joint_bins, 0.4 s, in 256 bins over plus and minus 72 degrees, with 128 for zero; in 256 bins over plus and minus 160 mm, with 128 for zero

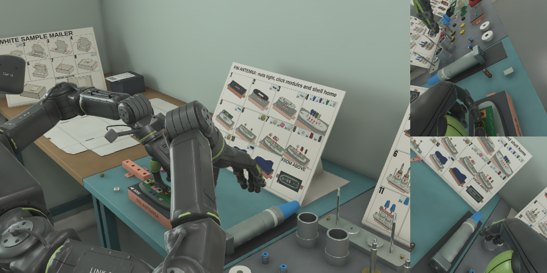R joints 109 72 -72 121 -90 88 -139, 410 -274 152, 0 1 -100, 98 18 1, 96, tips 15 -12 123, 21 106 124, 4 106 125, -13 107 122, -28 104 102. L joints 101 27 -87 106 97 -59 8, 413 -41 56, 0 1 -100, -29 96 1, 2, tips 17 -33 107, 20 -57 109, 7 -44 63, -10 -42 56, -22 -42 51. Torso joints 229. Base. Camera -93 -928 641, 53 75 -40, 80 -59 -6

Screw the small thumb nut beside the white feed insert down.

128 128 128 128 128 128 128 255 128 128 128 128 128 128 128 128 128 128 128 128 128 128 128 114 111 144 92 163 91 34 1 128 128 128 128 128 128 128 128 128 128 128 128 128 128 128 128 128 128 128
